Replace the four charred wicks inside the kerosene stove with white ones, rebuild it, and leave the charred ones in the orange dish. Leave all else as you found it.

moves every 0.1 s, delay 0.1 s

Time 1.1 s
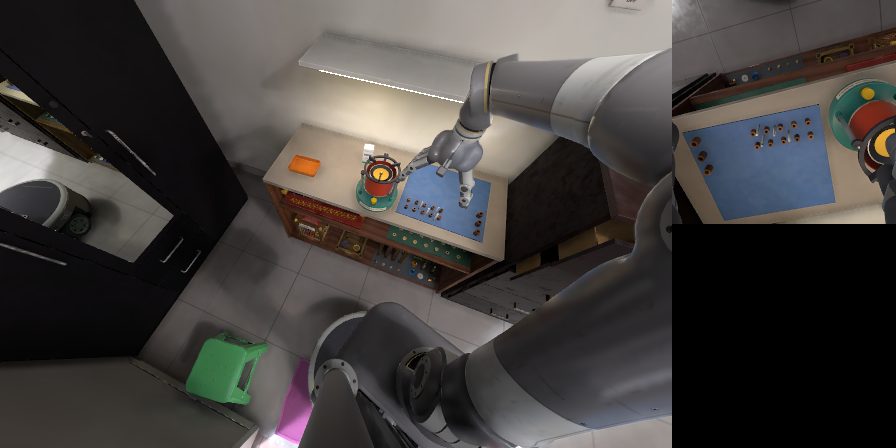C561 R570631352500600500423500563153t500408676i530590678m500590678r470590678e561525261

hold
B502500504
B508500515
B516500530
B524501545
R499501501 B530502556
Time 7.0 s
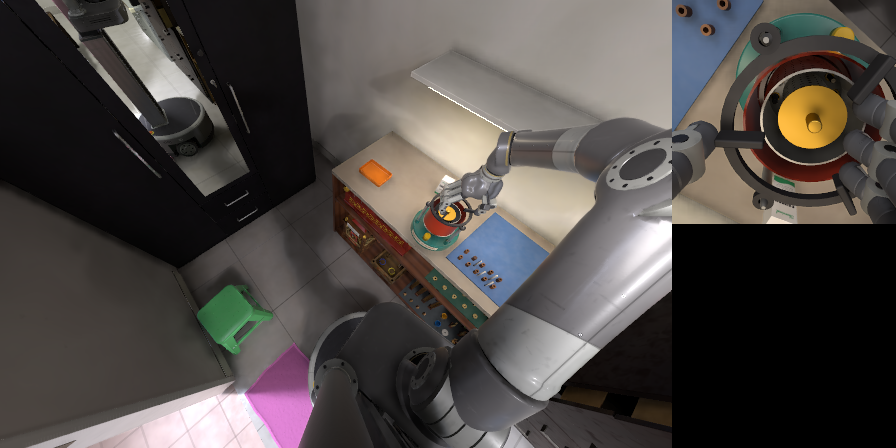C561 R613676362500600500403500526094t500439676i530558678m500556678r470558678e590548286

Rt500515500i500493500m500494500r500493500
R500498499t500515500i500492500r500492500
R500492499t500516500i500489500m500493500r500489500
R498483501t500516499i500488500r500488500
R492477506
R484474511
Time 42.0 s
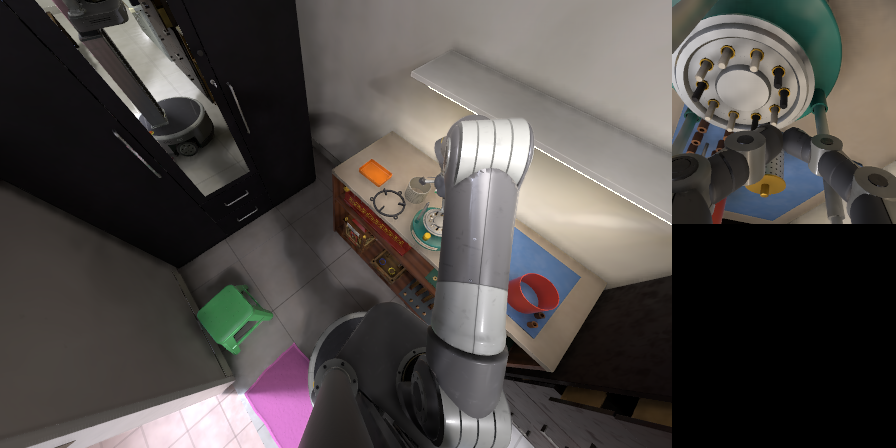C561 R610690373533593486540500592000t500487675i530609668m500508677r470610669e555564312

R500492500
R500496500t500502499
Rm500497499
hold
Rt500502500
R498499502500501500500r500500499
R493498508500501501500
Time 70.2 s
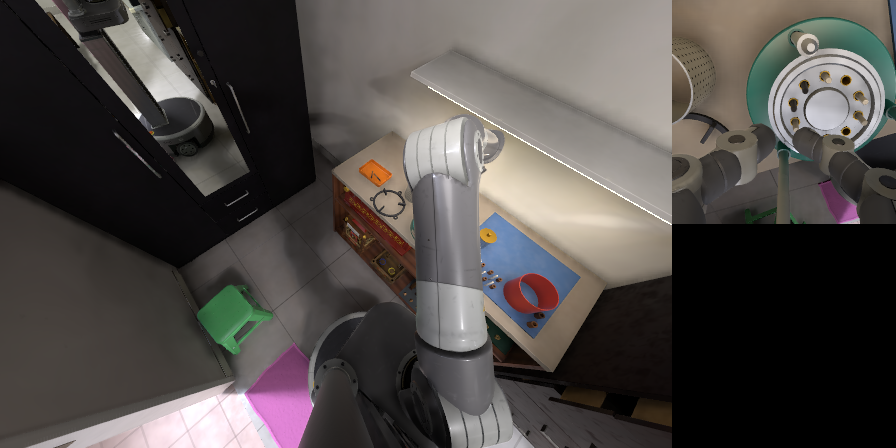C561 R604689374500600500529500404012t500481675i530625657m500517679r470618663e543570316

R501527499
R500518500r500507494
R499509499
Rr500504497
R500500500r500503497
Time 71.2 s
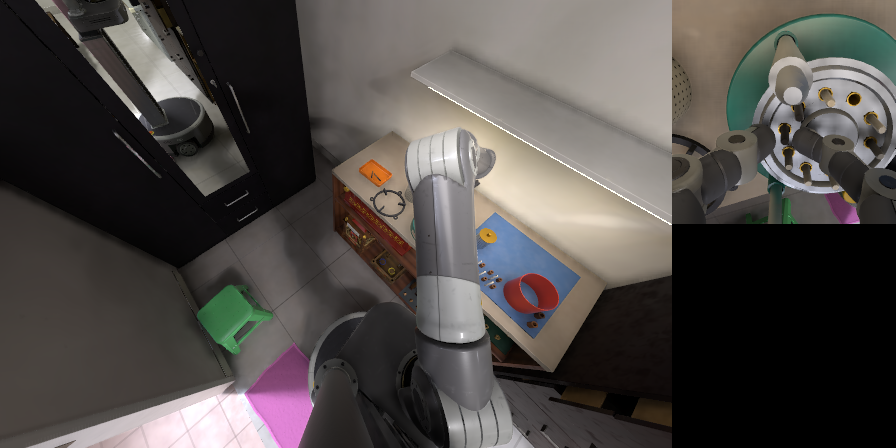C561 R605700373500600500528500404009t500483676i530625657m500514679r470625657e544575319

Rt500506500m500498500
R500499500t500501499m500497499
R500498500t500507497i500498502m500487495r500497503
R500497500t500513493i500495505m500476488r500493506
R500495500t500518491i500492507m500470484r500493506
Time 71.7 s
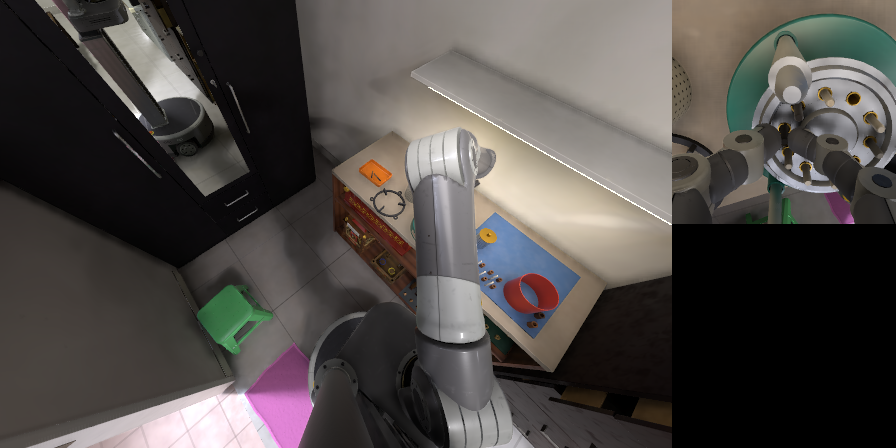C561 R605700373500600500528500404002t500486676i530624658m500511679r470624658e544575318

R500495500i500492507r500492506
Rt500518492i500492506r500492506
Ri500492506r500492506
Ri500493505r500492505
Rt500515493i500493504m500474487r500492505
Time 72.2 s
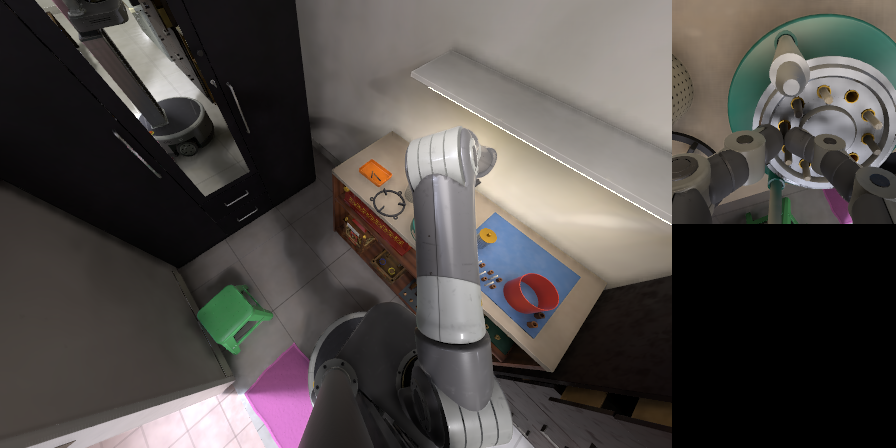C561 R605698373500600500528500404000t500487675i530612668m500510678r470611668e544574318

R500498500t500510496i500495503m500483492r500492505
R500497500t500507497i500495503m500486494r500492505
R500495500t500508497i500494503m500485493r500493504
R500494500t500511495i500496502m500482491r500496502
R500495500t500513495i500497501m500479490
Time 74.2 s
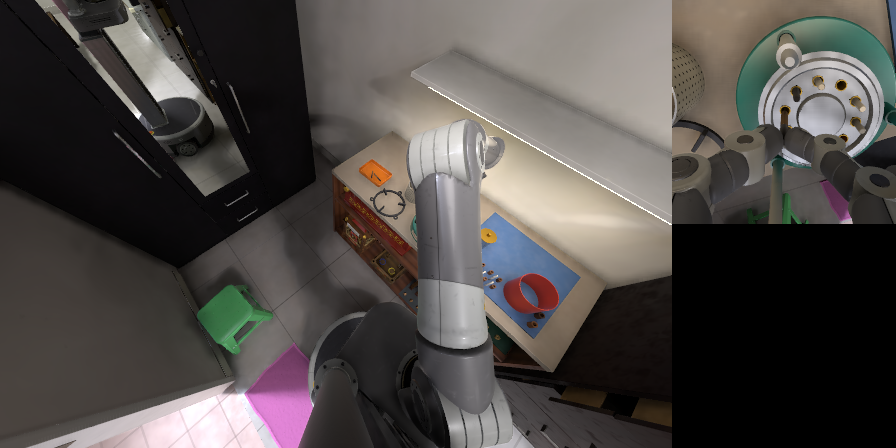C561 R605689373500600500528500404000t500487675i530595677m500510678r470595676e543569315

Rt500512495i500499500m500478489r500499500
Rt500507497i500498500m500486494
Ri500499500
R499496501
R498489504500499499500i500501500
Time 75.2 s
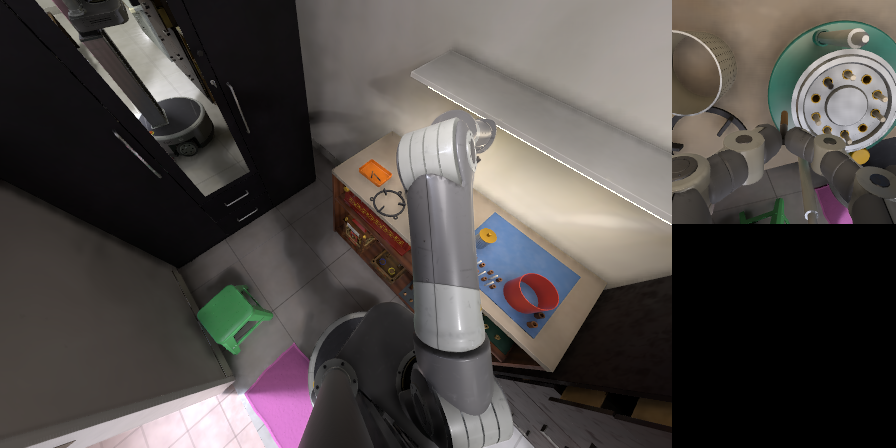C561 R596680386507600503540500409001t500486676i530594677m500511678r470594676e535569314

R467501539505484491500t500512495m500480490
R466504539506484492500t500514494m500478489
R465505539506484493500t500516493m500475487
R465507538507485493500t500517492m500473485
R465509538507485493500t500518492m500471484
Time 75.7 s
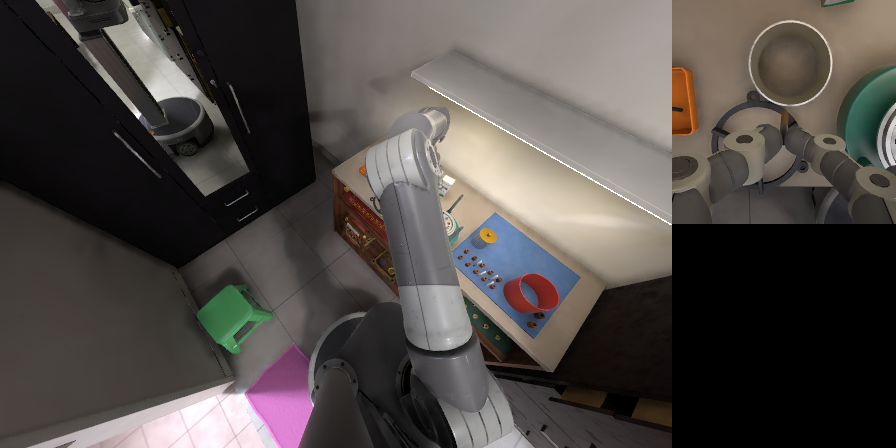C561 R577682408519597516566500425000t500487675i530594677m500510678r470595676e523576315

R465511537508484493500e481519503
R465513537508484494500
R466514536509484495500
R467516535509484495500
R468519534509484495500
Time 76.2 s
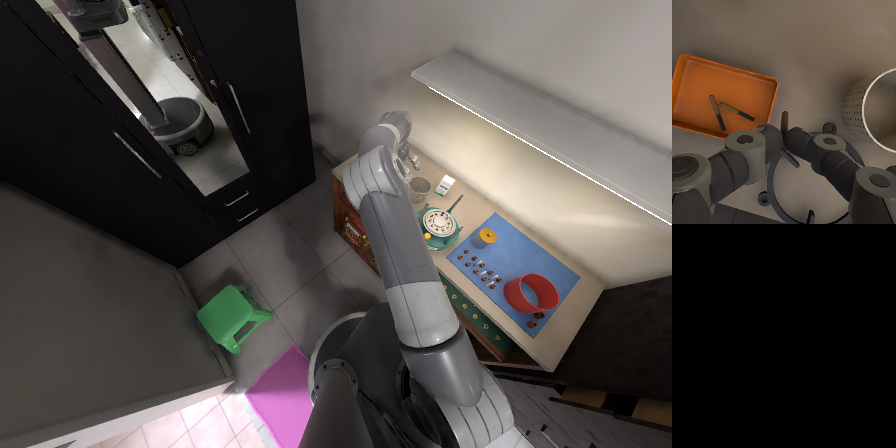C561 R558689429522591536586500448000t500487675i530594677m500510678r470595676e516588318

R468521534510484496500
R471525531509485497500
R474528529508488498500
R481531522506492499500
R490533512504496500500
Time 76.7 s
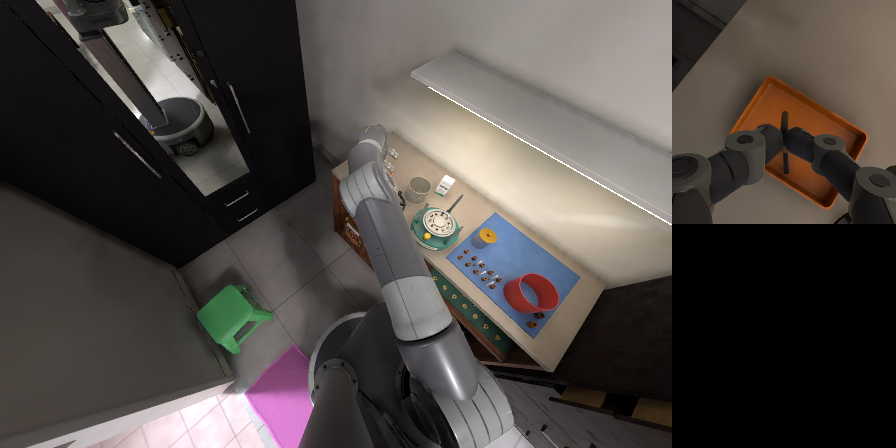C561 R540702447516583553596499473000t500487675i530594677m500510678r470595676e517604322

R498528504
R501520501
R501511500t500515493m500474486
R501504500t500510496i500499500m500483492r500499501
Rt500507497m500486494
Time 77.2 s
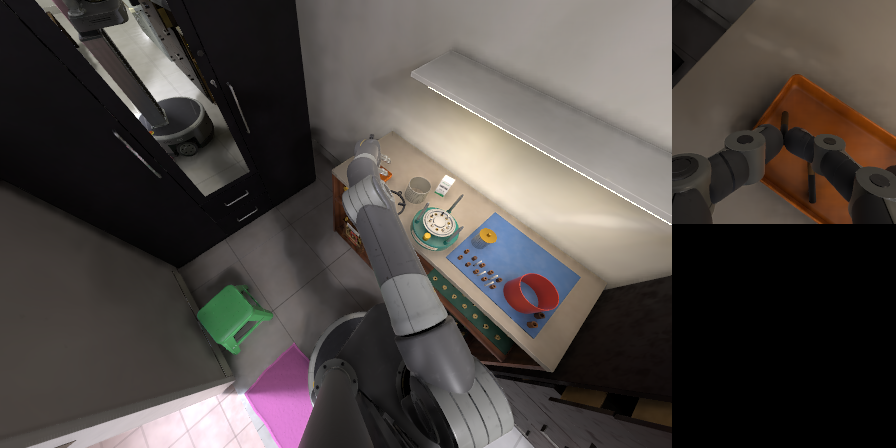C561 R539713449515582556597500475000t500487675i530594677m500510678r470595676e518611323

Rr500499500
Ri500501500
hold
Rt500505498m500491496
Rt500501499i500499500m500498499
R500499500t500499500m500501500
R500498500t500498500m500502500
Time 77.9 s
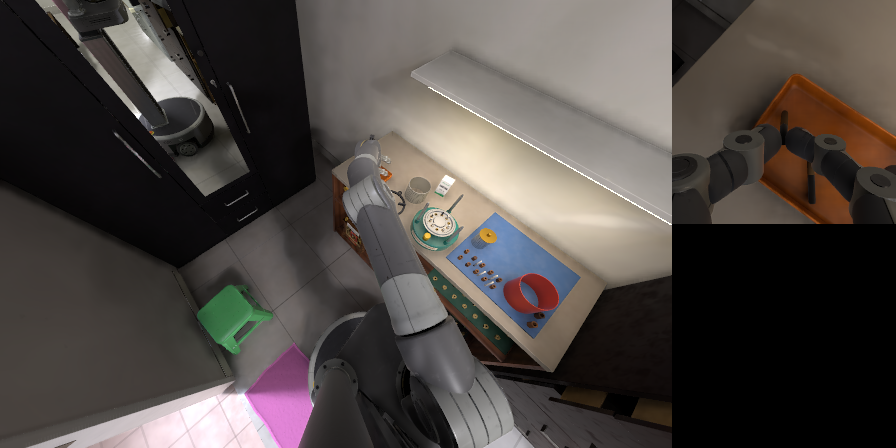C561 R539713449515582556597500474003t500485676i530593677m500512678r470593677e519611323

Rt500497500m500503500
R501498499t500496500m500504500
R501496499i500504498m500504500r500504499
R501491499i500517491r500517491
R504484496499501500500i500520489r500520489
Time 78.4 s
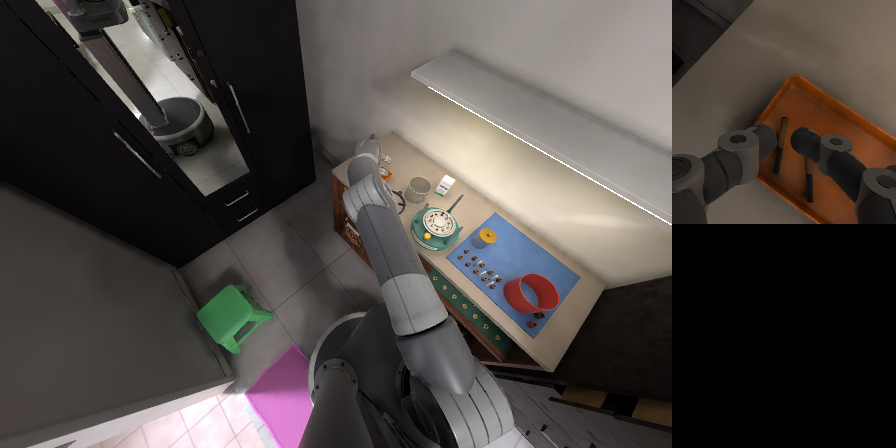C561 R539712448515582556597500474012t500481676i530595676m500516679r470597676e518609323

R512476487498504501500i500517490r500521486
R520470479496508501500i500514491r500515489
R525468473494512502500i500511492r500510492
R527469471493515503500i500508493r500506495
R529472470492517503500
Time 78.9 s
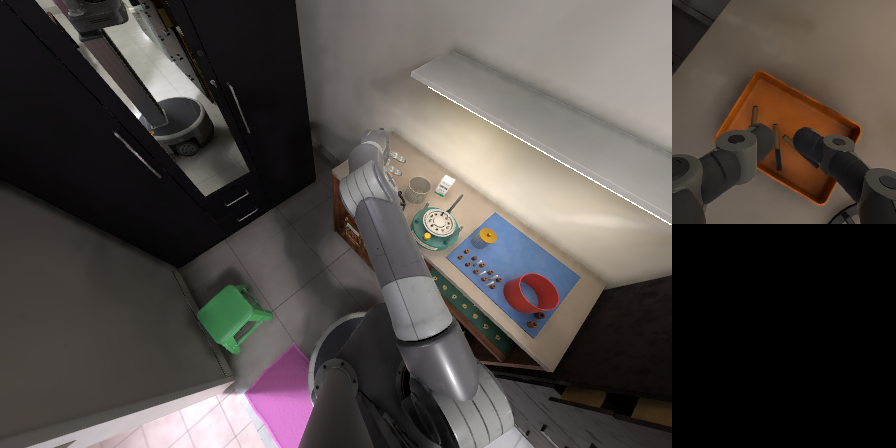C561 R548697438520585548592501461013t500481676i530621660m500517679r470622659e515592319

R531474469492518504500i500504496
R531475468493517504500
R532476467493517504500i500505496
R533477466493517505500i500505496
R533479466493517506500
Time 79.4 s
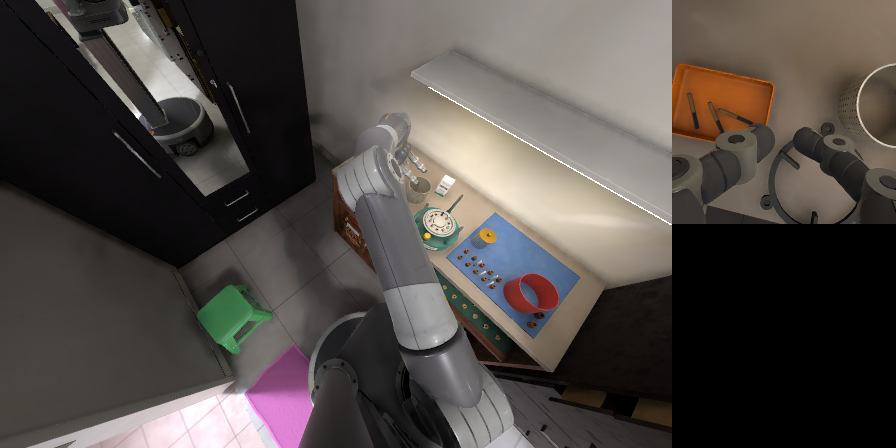C561 R565683420525592529575501434013t500481676i530623659m500517679r470624657e517580315

R535481465493518506500i500501499
R534483464494518506500i500501499
R535485464494517507500
R535488464495517507500
R536491464496517507500
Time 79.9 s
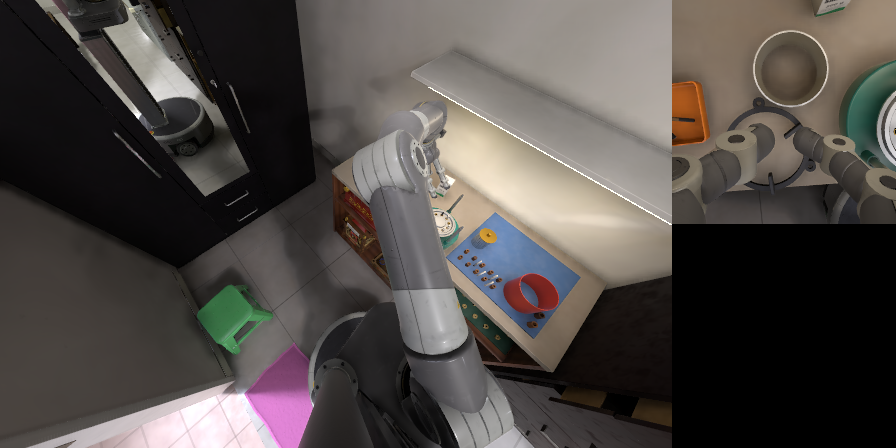C561 R584674401520597512549501413013t500481676i530623658m500517679r470624657e525570312

R535495463496517508500
R535500464496517508500
R534506466497517508500
R531516468498516507500
R527526472498515507500e520510509
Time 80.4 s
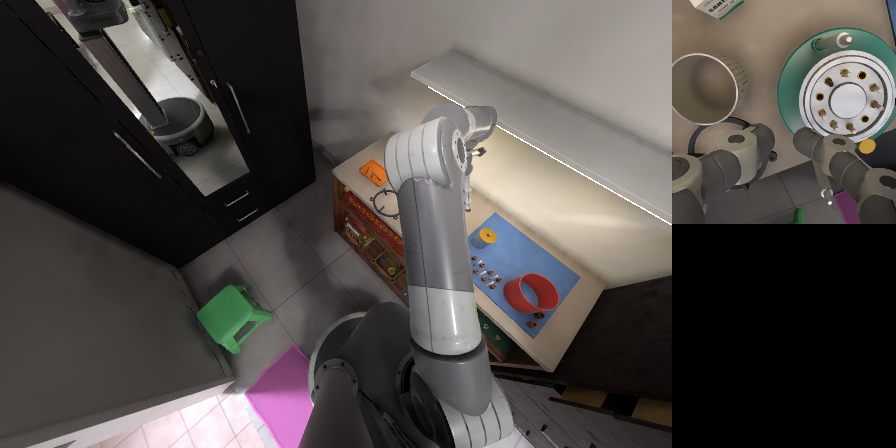C561 R603674381507600502518501402013t500481676i530623658m500517679r470624657e537566313

R520537479499512506500
R513544487499508504500
R506542494
R502534498
R500522499
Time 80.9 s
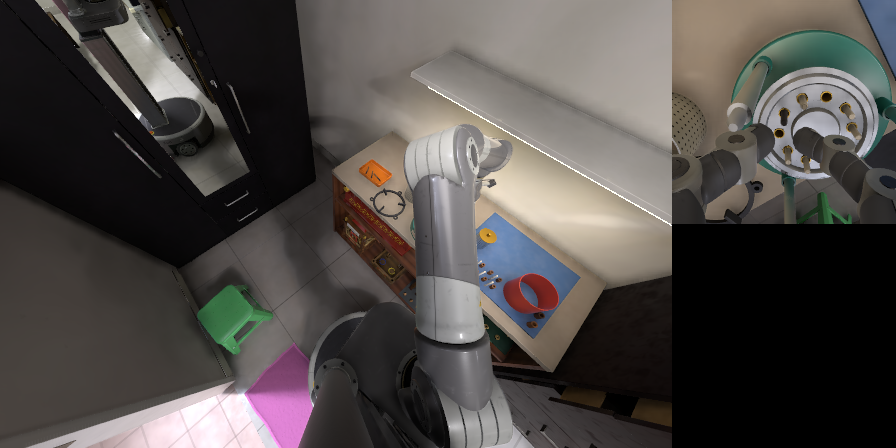C561 R610695373500600499502499400013t500481676i530623658m500517679r470624657e545577319

R500512500
R500505500
R500501500
hold
hold
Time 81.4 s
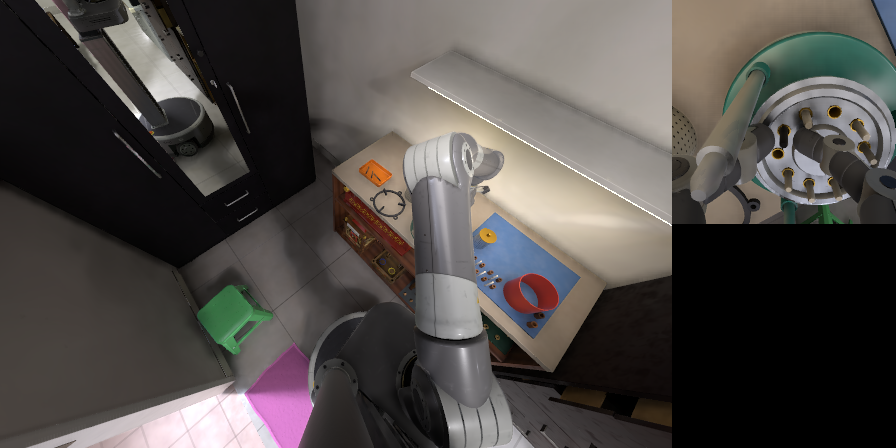C561 R611700372500600500503500400013t500481676i530623658m500517679r470624657e545579320

Rt500505500m500494499
hold
Rt500505500m500494500
Rt500505500m500495500
Rt500501499m500498499
Rt500508496i500499501m500488494r500497503
Rt500514493i500495504m500478488r500493506
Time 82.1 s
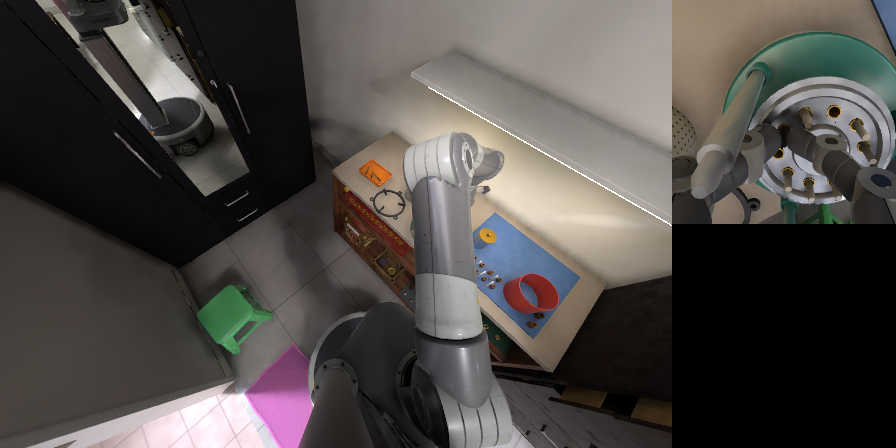C561 R611700372500600500503500400004t500485676i530623658m500512678r470624657e545579320

Rt500518491i500492507m500473485
Rt500517492i500492507m500474486r500492506
R499498500i500492506r500492506
R499497500t500516493i500493505m500475487r500492506
R500495500t500511495i500495503m500481491r500492505
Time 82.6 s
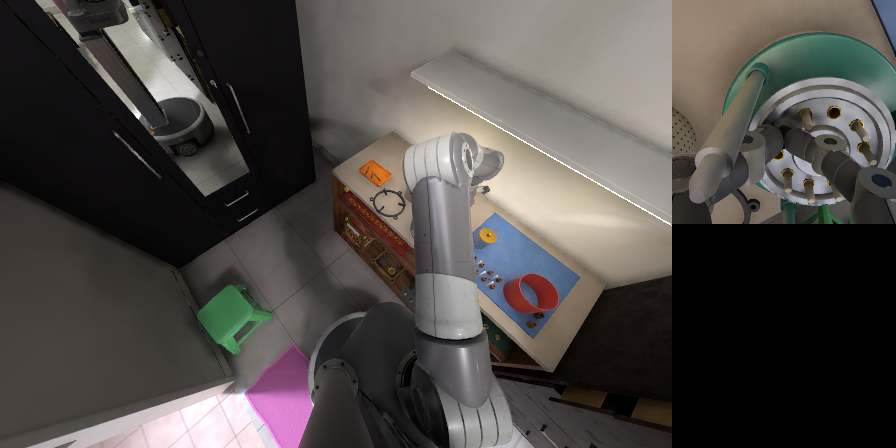C561 R611700372500600500503500400000t500487675i530611668m500510677r470613666e545579320

R500494500t500513494m500478489r500492505
R500495500t500515493m500476488r500493504
Rt500516492m500474486r500493504
Ri500505497r500494503
Rr500495502
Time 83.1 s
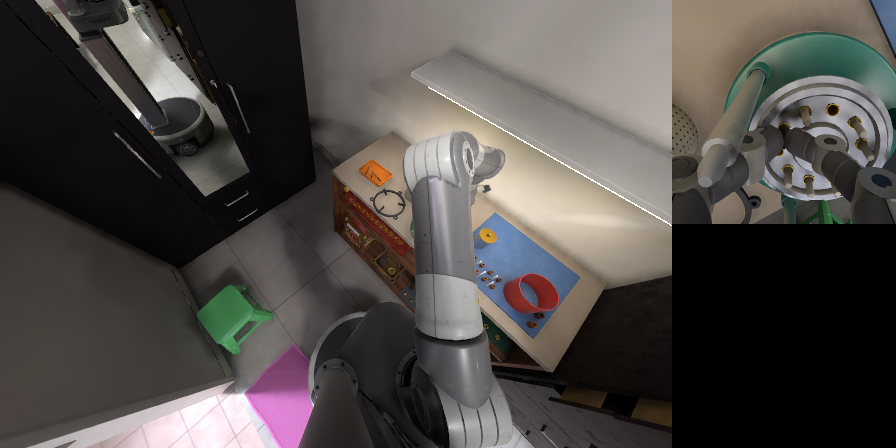C561 R611699372500600500503500400000t500487675i530602674m500510677r470602673e545578320

Rr500496502
R500496499r500496502
R500495499
R500494500
R500494500
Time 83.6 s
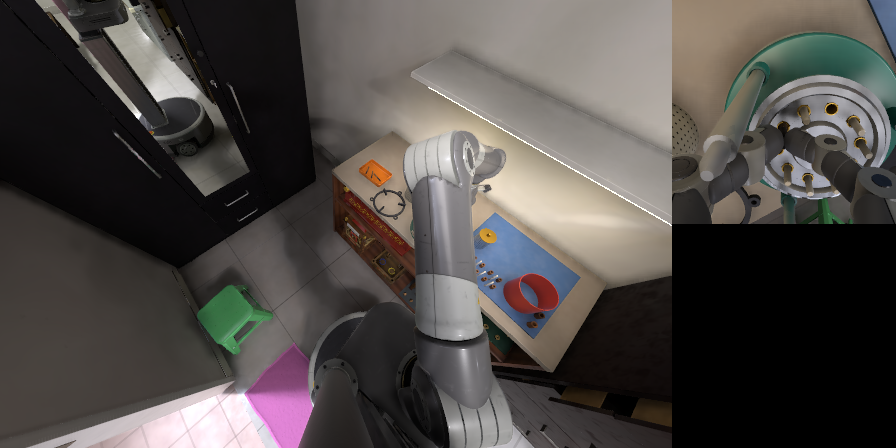C561 R611698372500600500503500400000t500487675i530608671m500510677r470596676e545578320

R500494500
R500493500
R500493500
R500493500
R500494500
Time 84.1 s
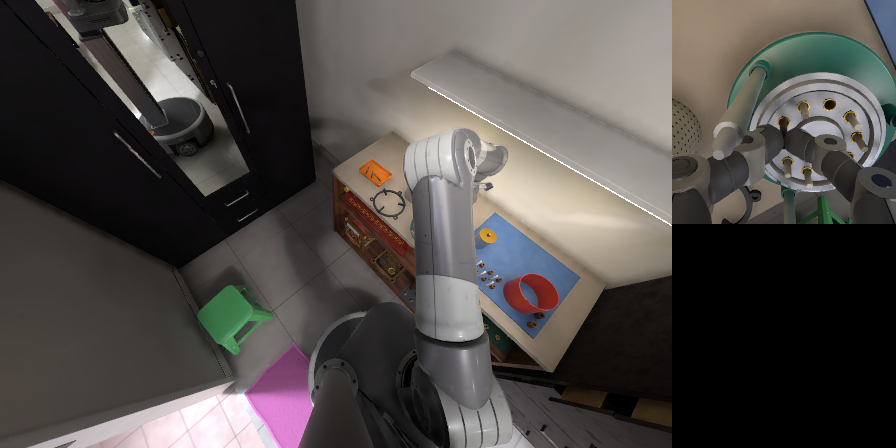C561 R611695372500600500503500400000t500487675i530608671m500510677r470595676e544576319

R500494500
R500494499
R500494499
R500494500
R500494500
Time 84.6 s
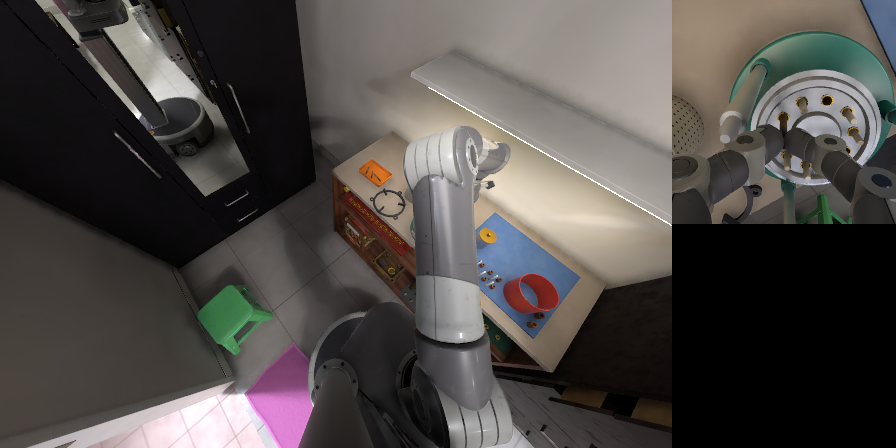C561 R611693372500600500503500400000t500487675i530608671m500510677r470595676e544575318

R500494500
R500494500
R500492500
R500492499
R500496499
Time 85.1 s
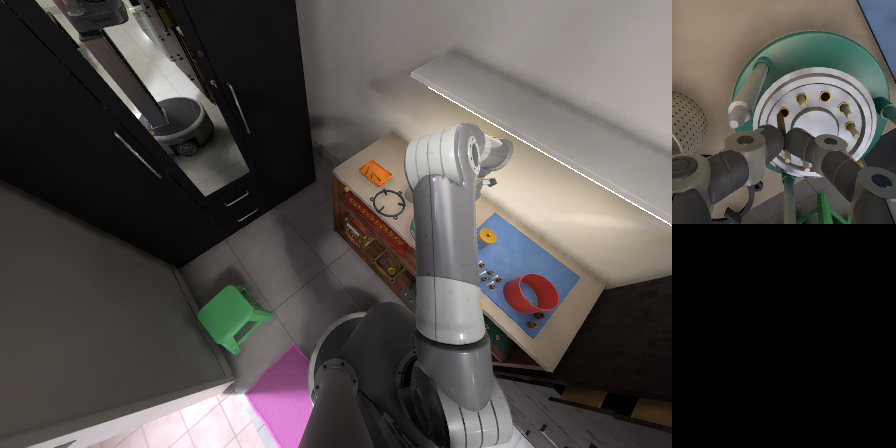C561 R611689373500600500503500400000t500488674i530608671m500510677r470595676e544572317

Rt500512495m500478490r500499500
Rt500507497i500499500m500487494r500498500
Rt500506498m500488495
R499498501t500506498i500501499
R496494506m500488495r500501500
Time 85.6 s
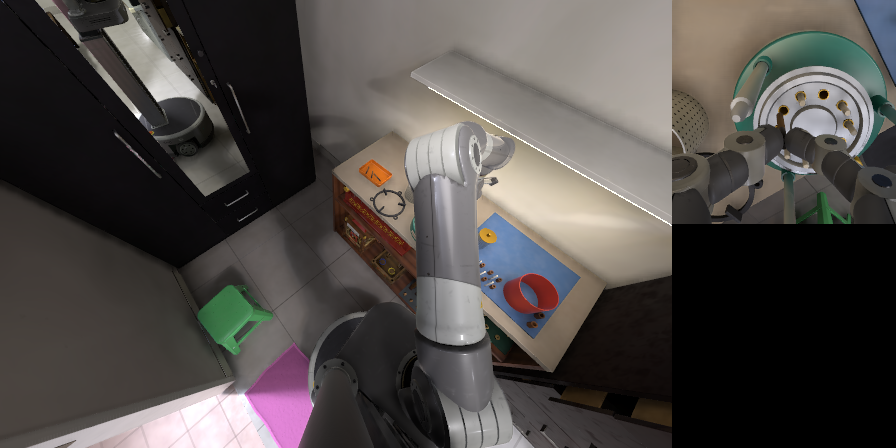C561 R611689372500600500503500400000t500487675i530602674m500511677r470593677e544572317

R491490513501497498500
R483489523501493496500
R476489530500489494500
R474492534501486492500
R473494535502485491500
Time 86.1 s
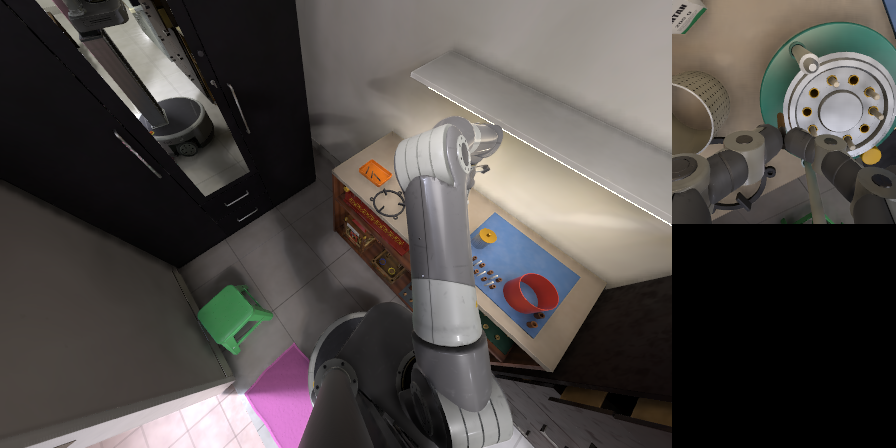C561 R602683384507600501516500401001t500487675i530603674m500511677r470594676e535574317

R472496535502484491500t500509496m500485493
R472498535503484491500t500511495m500482491
R471500534504484492500t500513495m500479490
R470500533505484492500t500514494m500477488
R470503533505484492500t500516492m500474486
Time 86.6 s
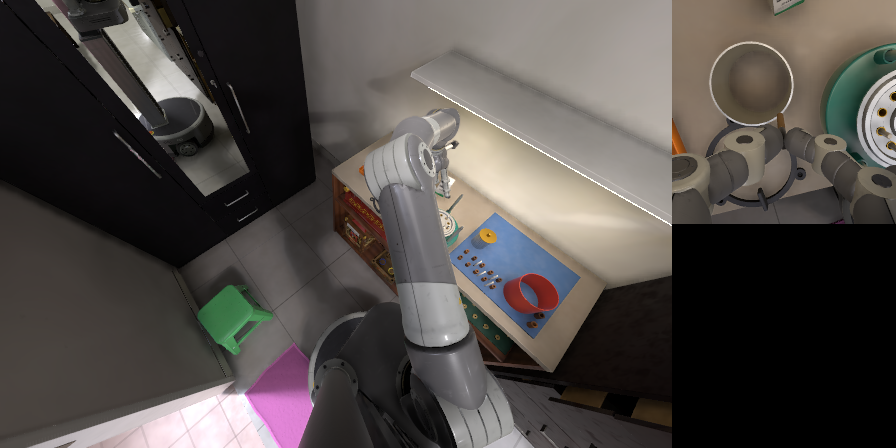C561 R587682404522597511545500411000t500487675i530603674m500510677r470594676e524579317

R470505534505485492500
R470507533506485493500
R470509531507484493500m500473486
R470512529507484493500
R470515529507484494500
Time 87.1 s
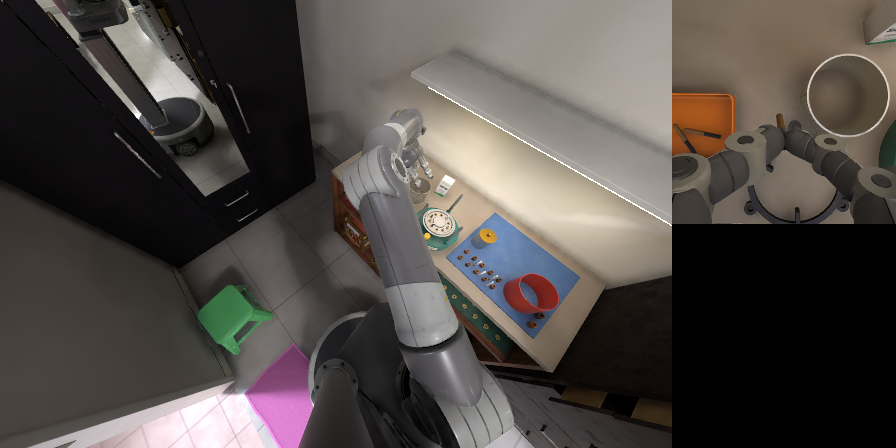C561 R570686422530591528570500428000t500488674i530603674m500510677r470594677e516587317

R472519527508484495500
R475524524508485495500
R477531521507486495500
R480537517506488497500
R489539510505493499500
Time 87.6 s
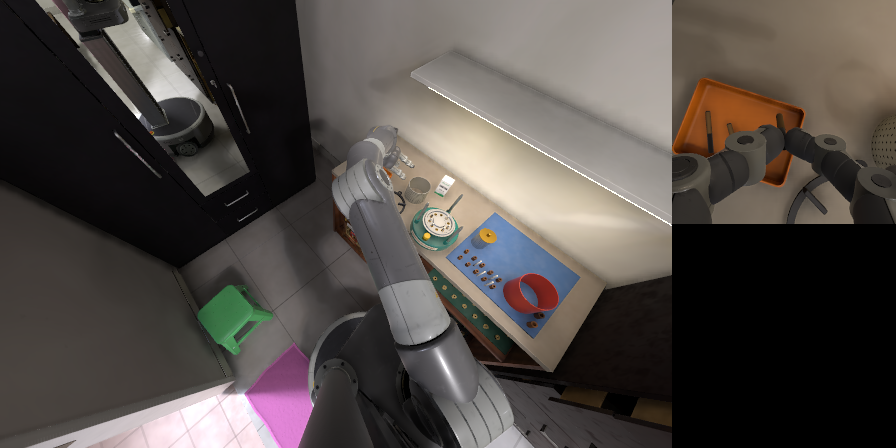C561 R555699436528584547587499451000t500488674i530603674m500510677r470594677e513598319

R497535503503497500500
R501525500
R501515499t500515493m500474486
R501506499t500509496m500482491r500499500
Rt500505498i500504497m500488495
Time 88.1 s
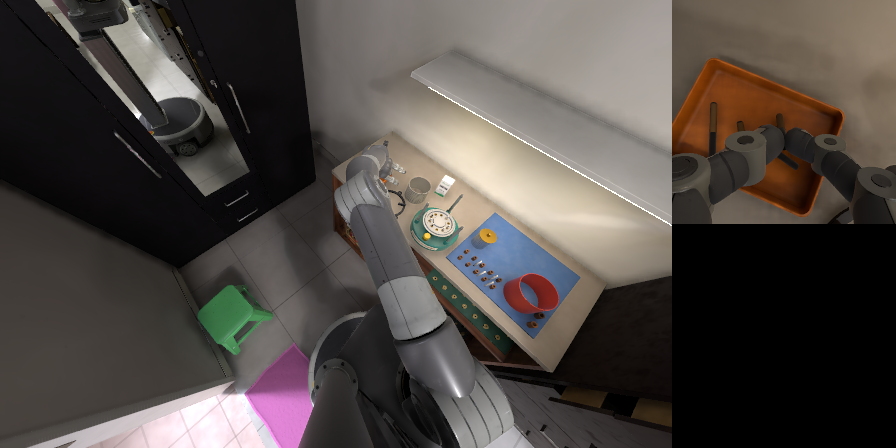C561 R552713438526582551589500455000t500488675i530603674m500510677r470594677e514605321

Ri500505497
Rr500501500
Rt500507498
Rt500506498m500489496
Rt500503499i500499500m500495498
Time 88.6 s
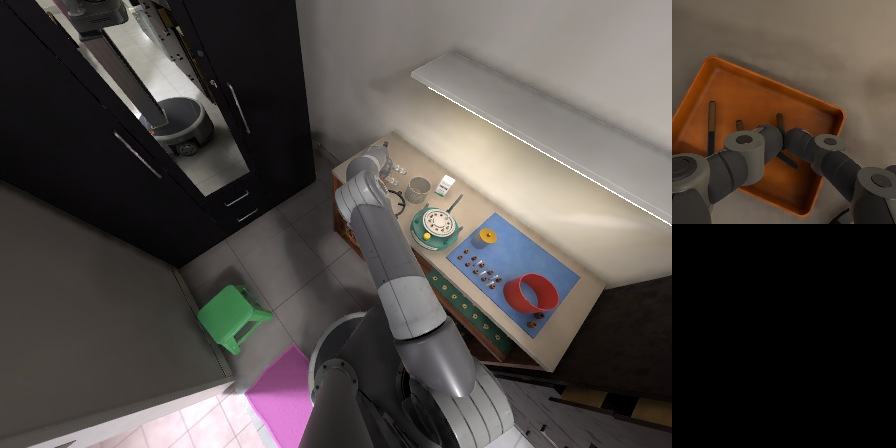C561 R553713438526582552589500455000t500486675i530607671m500510677r470594677e514605321

R500499500t500500499i500498502m500501500r500499500
Rt500498500m500502500
R500498500t500497500i500498502m500502500
Rt500497500m500502499
R500498499i500499500
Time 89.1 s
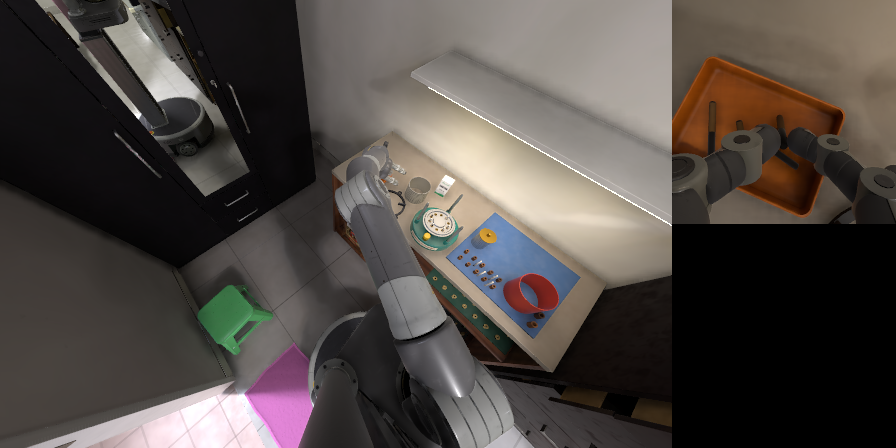C561 R553713438526582552589500455006t500484675i530605672m500513678r470593677e514605321

R500494499t500498500i500508495m500503500r500515493
R500488500i500517488r500517491
R503477497i500516489m500502501r500517490
R506465492499499500500t500499501i500509493r500516489
R512460484497498501500i500510492r500514490
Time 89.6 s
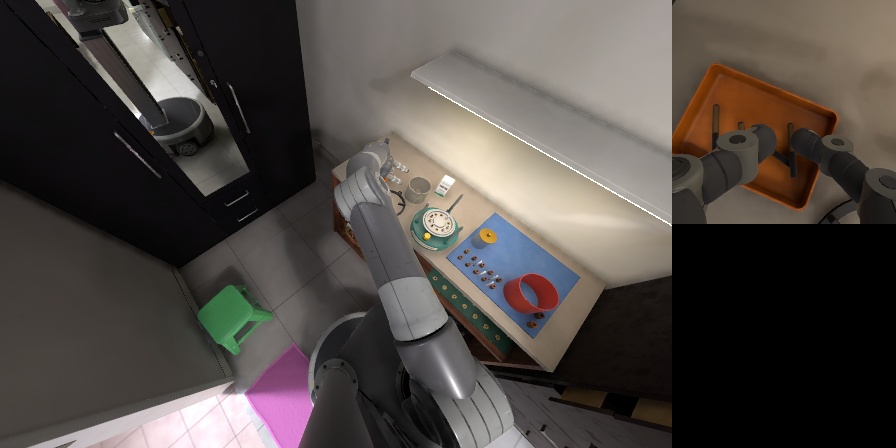C561 R554705437525582552590500456011t500482675i530615665m500516678r470611667e514595319

R518460477496497502500i500507494m500501500r500510492
R523464471495496502500i500507494
R526468467494496502500r500502498
R528473464494496503500r500504497
R530477463493495503500e529461484
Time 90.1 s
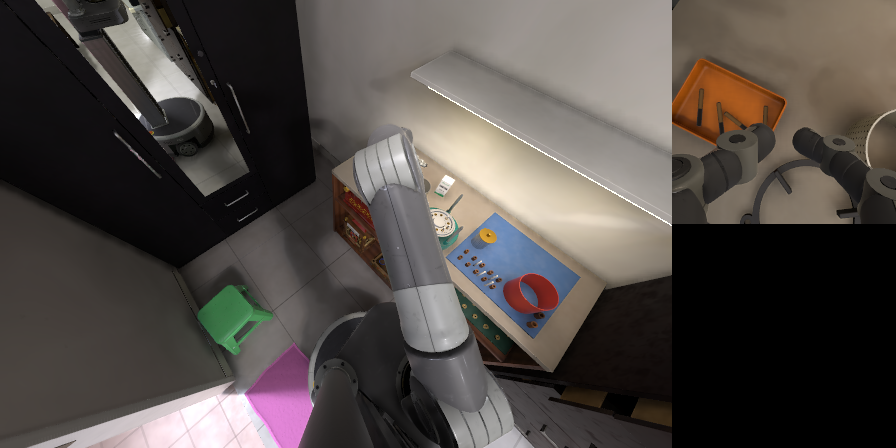C561 R565685422520586547592500462013t500481676i530624658m500517678r470622660e526568311

R532480461493495503500r500502498
R531483460493496502500
R532485460493495502500
R532487460493495502500
R533490459493496502500
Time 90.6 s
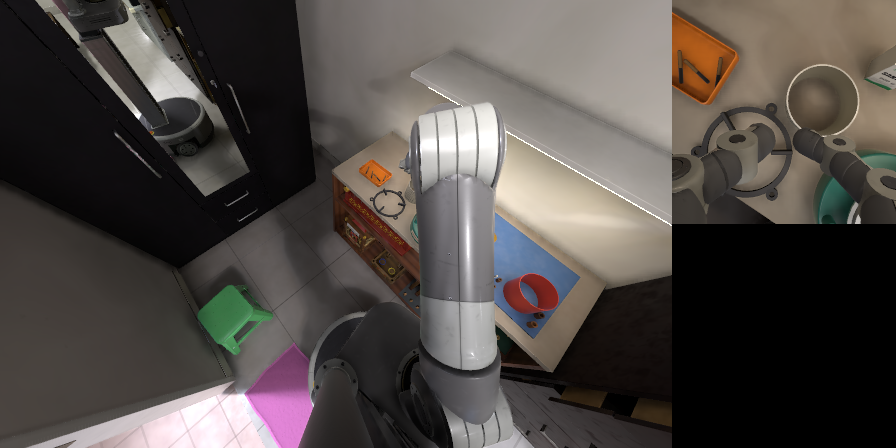C561 R582675401512592538596500471013t500481676i530625657m500517678r470625657e542551301

R533492459493496502500
R533494459493495502500
R533495458493495502500
R533497458494496502500
R532499459494496502500
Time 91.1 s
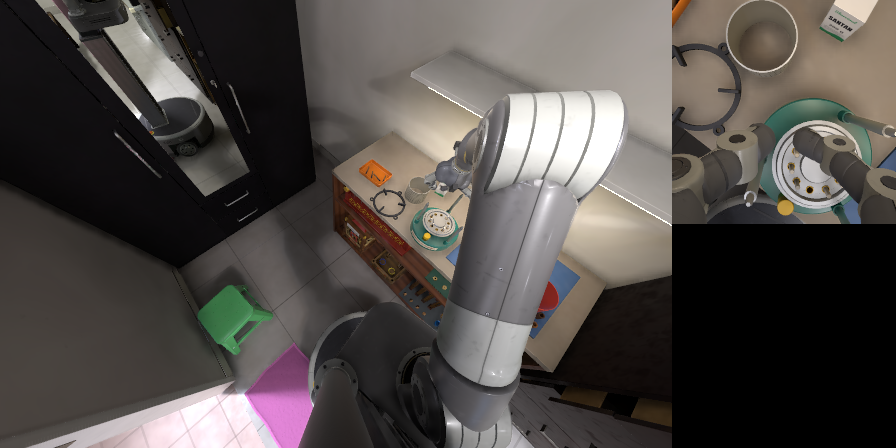C561 R599671377506596528598500479013t500481676i530625657m500517678r470625657e555542292

R532501459493495501500
R532503459493495501500
R532505459493496501500
R532507460493496501500
R531510460493495501500
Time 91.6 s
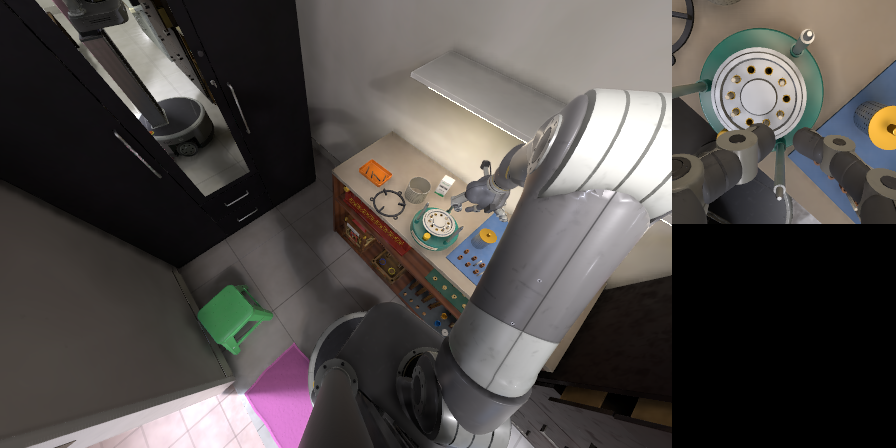C561 R617673354502599517599500488013t500481676i530625657m500517678r470625657e566540288

R530513460494495500500
R529517461494495500500
R528522463493496500500
R526528467494496500500
R523534471495496500500
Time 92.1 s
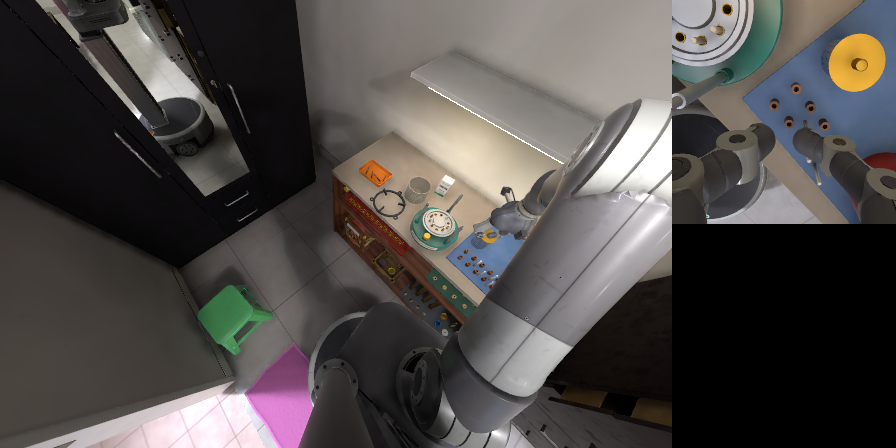C561 R634683333500600505600500498013t500481676i530625657m500517678r470625657e578545289

R516538477496497500500
R510539486
R505532493499500499500
R502522497
R500511500
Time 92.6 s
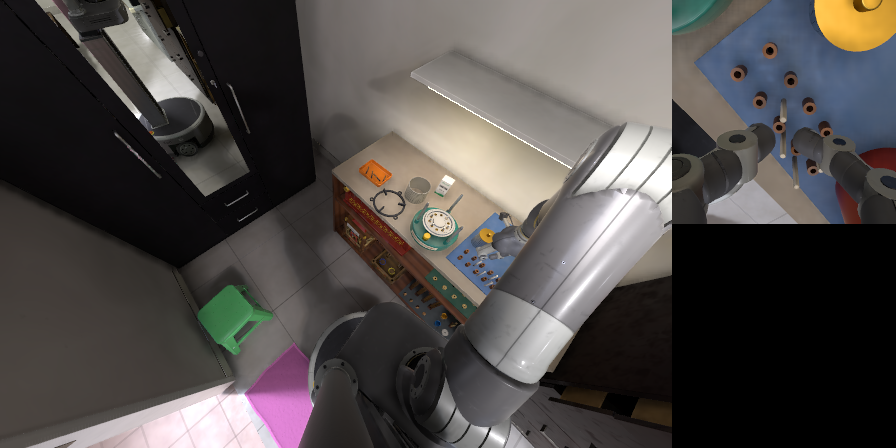C561 R640702323500600500600500501013t500481676i530625657m500517678r470625657e588555295

R499504501
hold
hold
R500506499
R499512499
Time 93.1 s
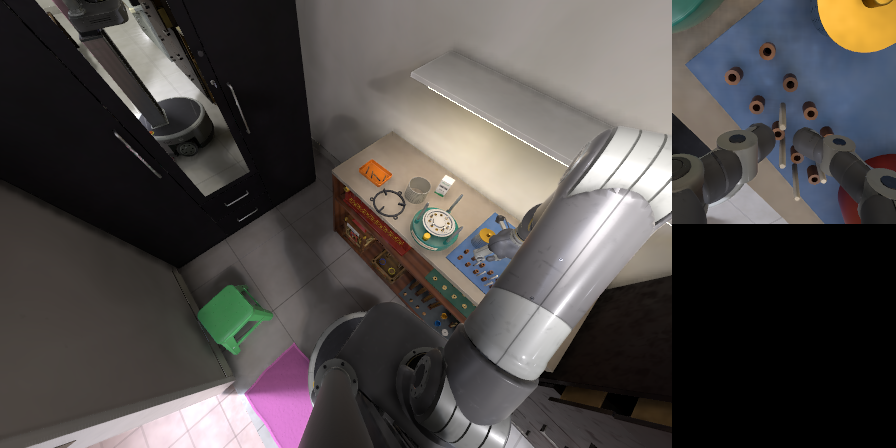C561 R640704324500600500600500501013t500481676i530625657m500517678r470625657e589556295

R499514499
R500512500
R501507500
hold
hold
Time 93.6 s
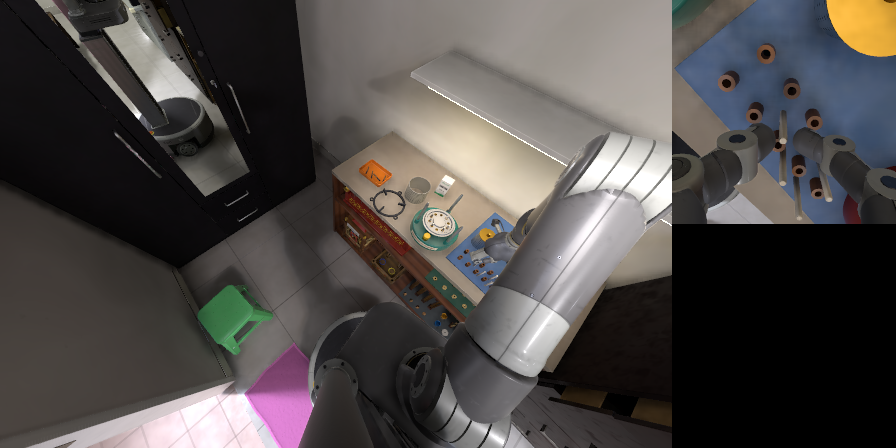C561 R640710323500600500600500501013t500481676i530625657m500517678r470625657e591559297

hold
R499500500
hold
R499500500
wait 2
Rt500505500m500496500
Rt500506500m500495500
Rt500506500m500495500
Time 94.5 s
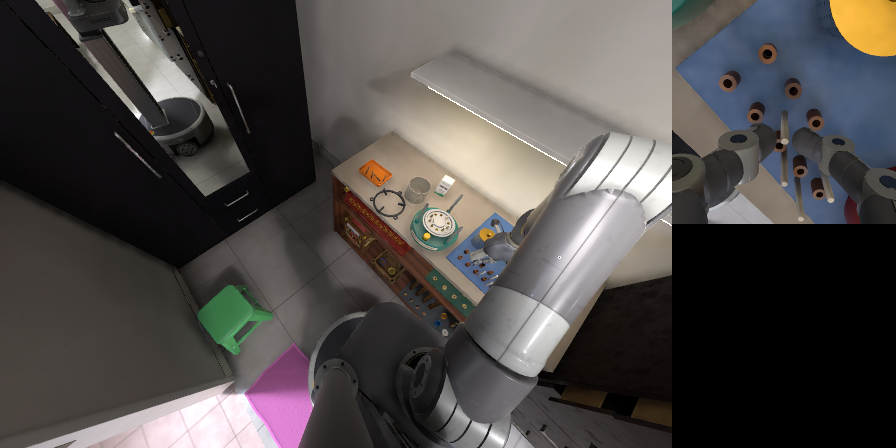C561 R640710323500600500600500501007t500484676i530625657m500514678r470625657e591559297

Rt500506500m500495500
Rt500503499m500497499
Rt500506497i500497502m500490496r500495504
Rt500510495i500493506m500483492r500493506
Rt500511494i500493506m500482491r500493506
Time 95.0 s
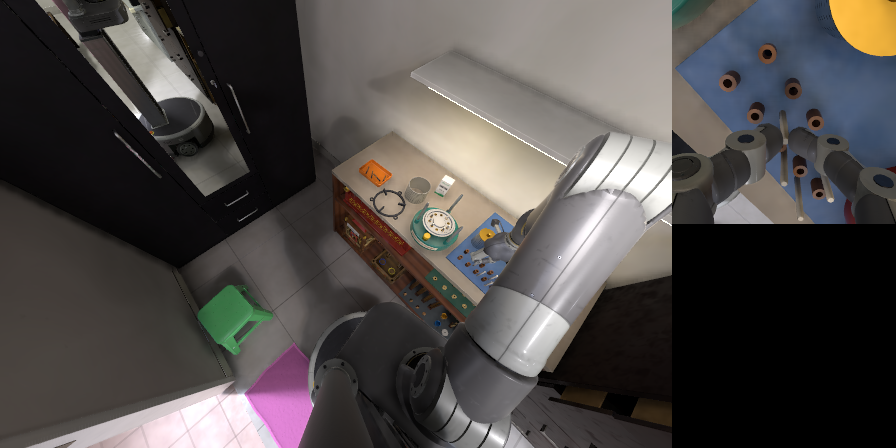C561 R640710323500600500600500501002t500488676i530621660m500513678r470621660e590559297

Rt500511495i500492506m500481492r500492506
Ri500492506m500482492r500492506
Ri500492506r500492506
Ri500492505r500492505
Ri500492505r500492505
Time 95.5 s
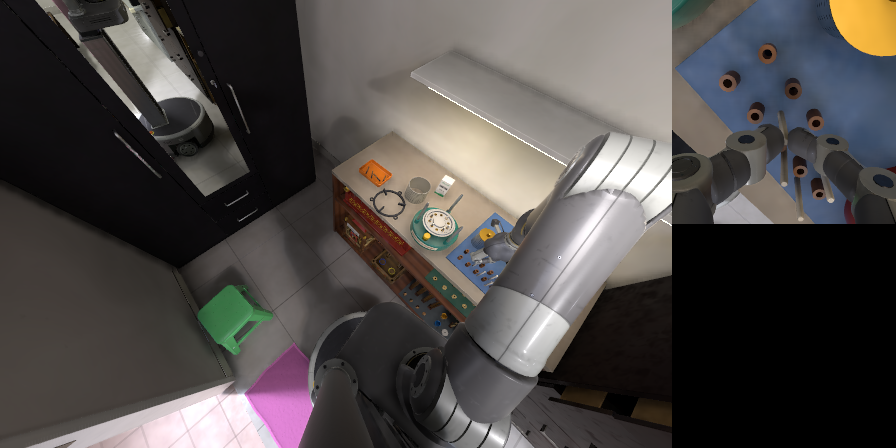C561 R640710323500600500600500501001t500488675i530609669m500512678r470609669e591559297

R500499500r500493504
R500492500i500494503r500492504
R499483500
R498472502i500495502r500495503
R497464506i500495502r500495502
